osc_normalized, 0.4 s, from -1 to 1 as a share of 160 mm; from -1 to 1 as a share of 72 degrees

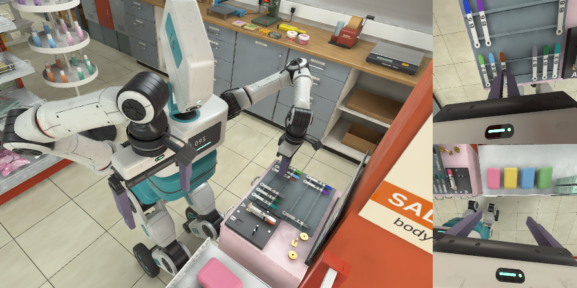R 337 -284 307, 0 0 -100, 0 -100 0, 128. L 355 245 31, 0 0 -100, 16 -99 0, 10. Base. Camera 645 -452 785, -51 54 -67, 69 72 6

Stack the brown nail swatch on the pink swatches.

[0.000, 0.000, 0.000, 0.000, 0.000, 0.000, -1.00, 0.095, -0.350, 0.205, 0.000, 0.000, 0.000, 0.99, 0.000, 0.000, 0.000]
